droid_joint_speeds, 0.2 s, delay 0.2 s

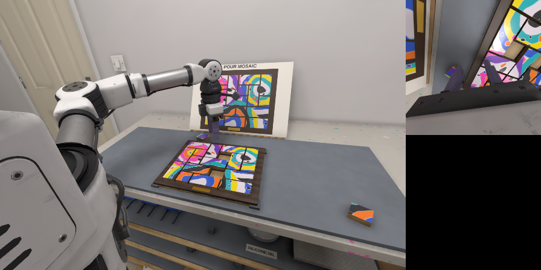R joints -49 102 87 94 77 93 10, 771 11 66, -2 0 -100, -82 -57 1, 48. Torso joints 572. Base. Camera 194 -193 389, 81 35 -47, 35 -93 -9

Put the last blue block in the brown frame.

[0.00, -0.04, 0.11, -0.28, 0.01, -0.05, -0.49, 0.56, 0.000, 0.000, 0.000, 0.00]
